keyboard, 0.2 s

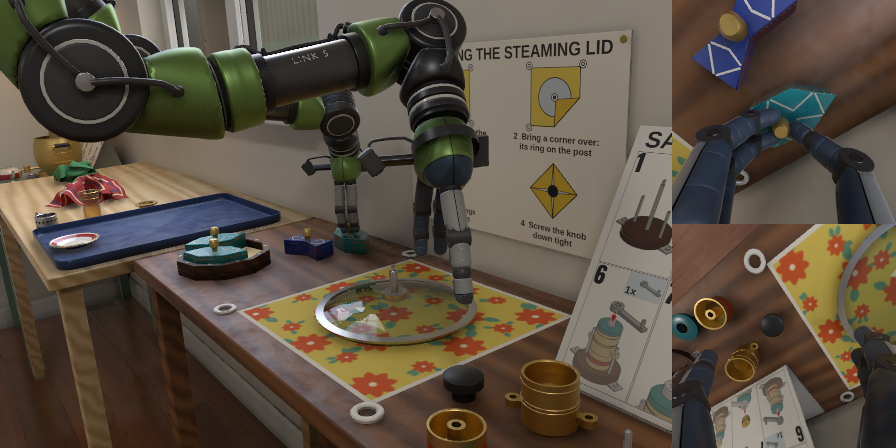R 100 221 626, 0 100 0, -7 0 100, 126, tips 0 -75 146, 12 74 147, -12 74 147. L 5 319 1175, 0 100 0, 16 0 99, 6, tips 0 12 145, 12 -12 147, -12 -10 146. Base. Camera 368, -2 26 96, 100 7 0

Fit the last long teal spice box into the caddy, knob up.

L> r1 x6 thumb 0 3 1 middle 0 -1 0
